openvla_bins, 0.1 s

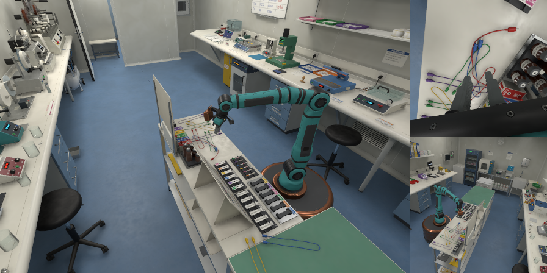R 79 -36 1446, -18 73 66, -49 51 -71, 24. Camera 981, -1 -81 -59

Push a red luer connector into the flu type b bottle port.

126 134 126 125 148 137 56
